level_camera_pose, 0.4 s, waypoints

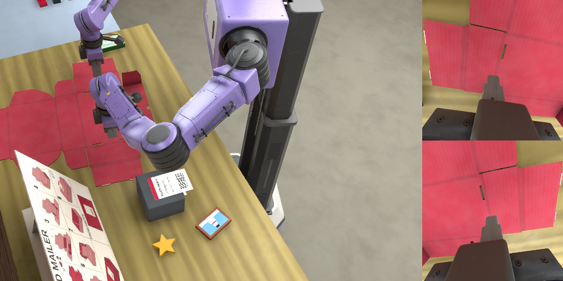R -304 1196 1228, 2 100 -6, -29 7 95, 0. L -222 1196 968, -2 100 6, -30 -7 95, 0. Base. Camera 2044, 5 78 62, 100 -7 0
R424799557502600494471507595000 L444799492498600506470493595000 B500500500

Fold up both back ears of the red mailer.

R398806568500600500471500596000 L429806468500600500470500595000
